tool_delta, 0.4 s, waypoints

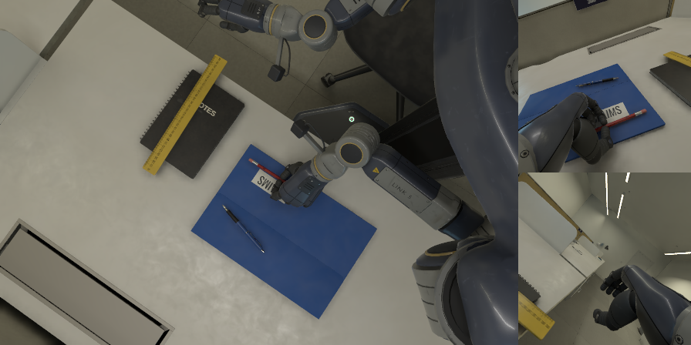R -94 845 407, -57 78 26, -74 -63 25, 37, tips 15 21 124, 21 73 125, 4 73 126, -12 74 122, -28 75 109. L 48 939 66, -31 93 18, 51 0 86, 0, tips 18 -35 106, 19 -52 108, 6 -45 63, -10 -43 56, -22 -42 51. Camera 943, 0 100 9, 100 0 0

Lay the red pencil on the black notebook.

R500500500500500500500t500500500m500500500r500499500l501500499 L503501495500500500500t500497499i500503499m500501501r500500500l500500500
